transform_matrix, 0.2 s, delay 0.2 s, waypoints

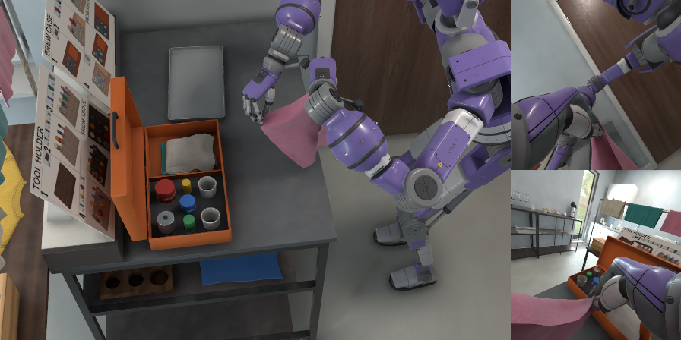R 578 62 1020, 0 36 -93, 87 45 18, 0, tips 14 41 124, 20 50 126, 4 48 126, -12 47 122. L 412 75 1166, -12 -48 -87, 8 87 -49, 0, tips 15 -41 125, 18 -51 126, 4 -50 125, -12 -47 121. Base. Camera 718 1292 2507, -6 -58 -81, -99 12 -2
right matrix: -0.485 0.874 0.002 0.578 0.815 0.452 0.361 0.062 0.315 0.177 -0.932 1.020; gripper: 0.000; thumb: 0.014 0.041 0.124; index: 0.020 0.050 0.126; middle: 0.004 0.048 0.126; ring: -0.012 0.047 0.122
left matrix: -0.990 0.079 -0.117 0.412 0.126 0.870 -0.476 0.075 0.064 -0.486 -0.872 1.166; gripper: 0.000; thumb: 0.015 -0.041 0.125; index: 0.018 -0.051 0.126; middle: 0.004 -0.050 0.125; ring: -0.012 -0.047 0.121
base: 0.000 0.000 0.000

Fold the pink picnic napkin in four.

right matrix: -0.679 0.734 0.016 0.588 0.714 0.655 0.246 0.066 0.170 0.179 -0.969 1.045; thumb: 0.017 0.063 0.115; index: 0.020 0.038 0.120; middle: 0.005 0.041 0.122; ring: -0.012 0.048 0.122
left matrix: -0.996 0.083 -0.016 0.392 0.083 0.912 -0.402 0.077 -0.019 -0.402 -0.915 1.146; thumb: 0.018 -0.065 0.115; index: 0.019 -0.037 0.120; middle: 0.005 -0.044 0.123
base: 0.001 0.000 0.000
